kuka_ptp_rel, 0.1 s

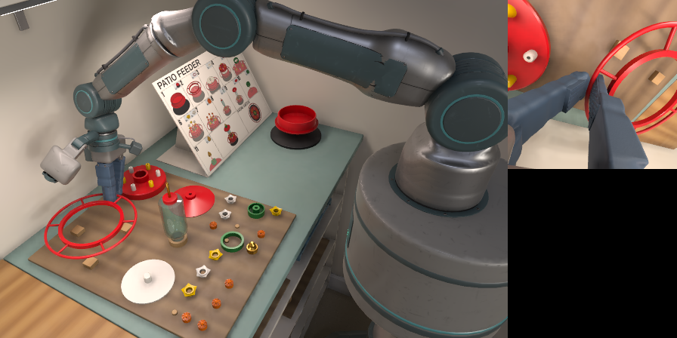R joints -11 70 57 17 55 -16, 721 198 67, -7 22 -97, -30 92 24, 6. Torso joints 337. Base. Camera 64 645 694, 39 -69 -61, -88 -48 -1

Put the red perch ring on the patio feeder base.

PTP_REL {A1 0.10, A2 -1.98, A3 0.61, A4 -0.24, A5 1.34, A6 0.35}
GRIP(0.0)
